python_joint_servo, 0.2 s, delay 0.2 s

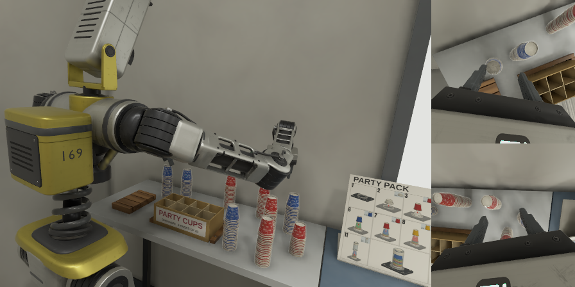R joints 63 40 -44 66 -118 82 -8, 623 -321 224, 37 15 -92, 37 -93 0, 69. L joints 78 46 -85 99 -108 69 28, 525 169 193, 32 -17 -93, -45 -89 1, 69. Torso joints 468. Base. Camera -374 -617 555, 84 50 -22, 52 -85 7
right.servo_j([1.101, 0.692, -0.760, 1.155, -2.057, 1.433, -0.131])
right.gripper.move(0.069)
left.servo_j([1.369, 0.798, -1.479, 1.722, -1.884, 1.202, 0.486])
left.gripper.move(0.069)
torso.move(0.468)
base.move(0.000, 0.000, 0.000)

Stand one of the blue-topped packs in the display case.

right.servo_j([1.101, 0.691, -0.760, 1.153, -2.057, 1.432, -0.132])
left.servo_j([1.370, 0.809, -1.477, 1.645, -1.838, 1.166, 0.353])
